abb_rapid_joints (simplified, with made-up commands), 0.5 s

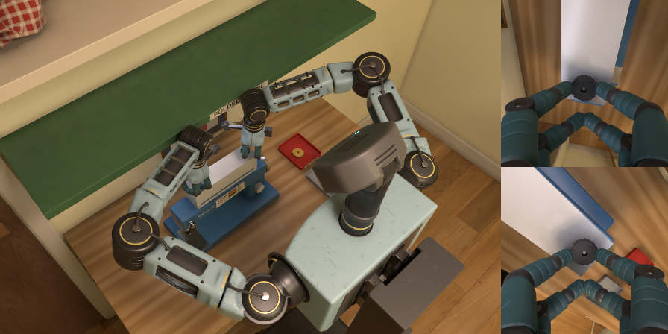R joints 108 30 -110 98 98 -78 113, 487 -104 271, 9 -5 -99, 67 -74 10, 20, tips 19 -18 130, 19 18 131, -19 5 126, -19 -5 127. L joints 102 32 -103 98 -90 83 -109, 501 112 272, 15 8 -99, -99 -8 -15, 21, tips 19 17 130, 19 -19 132, -19 -5 127, -19 5 127. Torso joints 770. Base. Camera -142 444 1349, 44 -38 -81, -65 -76 0
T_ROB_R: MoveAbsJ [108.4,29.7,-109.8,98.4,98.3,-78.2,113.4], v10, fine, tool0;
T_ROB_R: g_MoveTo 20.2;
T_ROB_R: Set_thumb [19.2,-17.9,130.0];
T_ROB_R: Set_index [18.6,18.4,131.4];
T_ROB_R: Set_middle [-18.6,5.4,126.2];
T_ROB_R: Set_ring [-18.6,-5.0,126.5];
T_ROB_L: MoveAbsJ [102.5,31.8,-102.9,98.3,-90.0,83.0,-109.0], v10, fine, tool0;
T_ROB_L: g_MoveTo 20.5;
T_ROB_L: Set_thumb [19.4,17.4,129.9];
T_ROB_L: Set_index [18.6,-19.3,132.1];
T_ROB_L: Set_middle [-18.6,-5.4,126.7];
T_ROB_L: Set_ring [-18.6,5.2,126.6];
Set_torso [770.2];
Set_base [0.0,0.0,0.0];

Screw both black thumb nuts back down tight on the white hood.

T_ROB_R: MoveAbsJ [108.0,29.0,-109.7,97.6,98.6,-77.7,125.6], v10, fine, tool0;
T_ROB_R: g_MoveTo 5.0;
T_ROB_R: Set_thumb [19.3,1.0,122.1];
T_ROB_R: Set_index [17.6,-14.6,112.3];
T_ROB_R: Set_middle [-18.6,-11.3,115.9];
T_ROB_R: Set_ring [-18.6,11.6,116.0];
T_ROB_L: MoveAbsJ [102.4,31.8,-103.0,98.3,-91.3,82.2,-121.7], v10, fine, tool0;
T_ROB_L: g_MoveTo 5.9;
T_ROB_L: Set_thumb [19.2,-2.2,122.0];
T_ROB_L: Set_index [17.6,15.0,113.6];
T_ROB_L: Set_middle [-18.6,10.9,116.6];
T_ROB_L: Set_ring [-18.6,-11.6,117.0];
Set_base [0.1,0.2,0.0];
